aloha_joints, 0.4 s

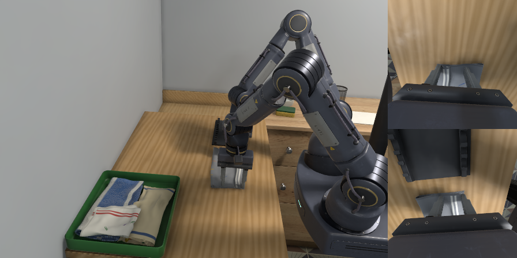R joints 0 28 3 119 -34 40 -59, 390 -201 15, 0 1 -100, -100 1 0, 42. L joints -24 43 8 108 -34 45 -33, 394 13 15, 0 0 -100, 100 -1 0, 56. Torso joints 486. Base. Camera 418 987 706, 10 -88 -46, -99 -13 2
[-0.414, 0.756, 0.141, 1.881, -0.587, 0.783, -0.580, 0.51, 0.002, 0.483, 0.052, 2.072, -0.595, 0.697, -1.035, 0.38, 0.486, 0.000, 0.000, 0.000]

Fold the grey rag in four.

[-0.409, 0.763, 0.140, 1.871, -0.587, 0.785, -0.587, 0.56, 0.004, 0.488, 0.051, 2.071, -0.594, 0.697, -1.036, 0.39, 0.485, 0.000, 0.000, 0.000]
